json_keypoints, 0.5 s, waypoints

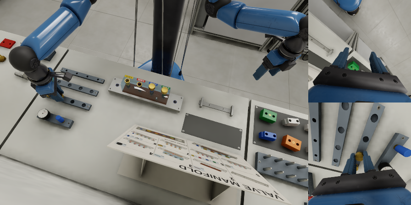R 568 -273 887, 0 0 -100, 86 51 0, 24. L 249 493 967, 0 0 -100, -57 82 0, 64. Base. Camera 783 180 1534, -43 -11 -90, -30 95 3
{"right": {"points": [567.7, -272.7, 1007.5, 548.7, -284.1, 887.5, 586.7, -261.6, 887.5]}, "left": {"points": [248.8, 493.3, 1086.5, 224.7, 527.6, 966.5, 272.8, 459.0, 966.5]}, "base": [0.0, 0.0, 0.000]}

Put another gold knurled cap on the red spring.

{"right": {"points": [506.1, -132.6, 1058.0, 501.7, -141.6, 938.0, 510.9, -123.8, 938.0]}, "left": {"points": [248.4, 493.6, 1086.5, 224.4, 527.9, 966.5, 272.4, 459.3, 966.5]}, "base": [0.1, -0.2, 0.000]}
